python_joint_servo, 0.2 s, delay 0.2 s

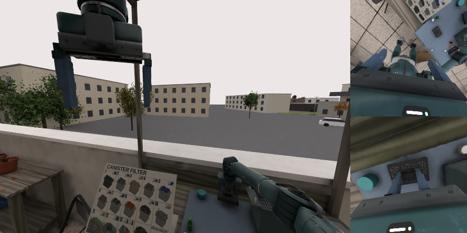R joints 70 40 -65 35 -114 76 32, 609 -493 76, 13 -11 -98, -61 -79 0, 35. L joints 165 -3 -134 56 -10 111 -138, 352 20 607, 0 0 -100, 0 -100 0, 110. Torso joints 479. Base. Camera 118 -27 608, 95 -29 -14, -29 -96 0
right.servo_j([1.221, 0.698, -1.127, 0.616, -1.992, 1.326, 0.552])
right.gripper.move(0.035)
left.servo_j([2.874, -0.050, -2.345, 0.974, -0.167, 1.937, -2.416])
left.gripper.move(0.110)
torso.move(0.479)
base.move(0.000, 0.000, 0.000)

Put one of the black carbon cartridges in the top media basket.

right.servo_j([1.379, 0.769, -1.126, 0.748, -1.993, 1.535, 0.590])
right.gripper.move(0.030)
left.servo_j([2.875, -0.050, -2.345, 0.975, -0.167, 1.937, -2.416])
